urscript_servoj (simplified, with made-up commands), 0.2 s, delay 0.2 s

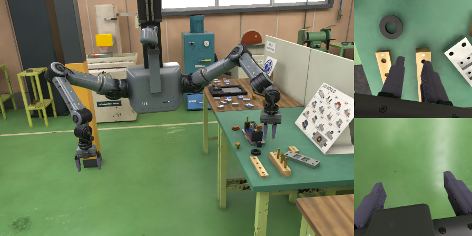R joints -36 127 8 125 -47 7 142, 356 -395 781, 0 0 -100, 0 -100 0, 94. L joints -39 138 14 78 -61 42 93, 514 521 941, 0 0 -100, 33 94 0, 28. Torso joints 268. Base. Camera 1787 -90 1574, -93 11 -36, 14 99 -4
right: servoj([-0.6291, 2.2102, 0.1324, 2.1730, -0.8119, 0.1159, 2.4720])
right: rq_move(0)
left: servoj([-0.6796, 2.4161, 0.2393, 1.3690, -1.0603, 0.7337, 1.6311])
left: rq_move(179)
set_torso([0.268])
set_base([0.000, 0.000, 0.0000])

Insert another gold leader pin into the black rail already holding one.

right: servoj([-0.6175, 2.2014, 0.1181, 2.1853, -0.8162, 0.1088, 2.4681])
left: servoj([-0.6690, 2.4051, 0.2372, 1.3909, -1.0628, 0.7218, 1.6355])
set_base([0.069, 0.014, 0.0000])
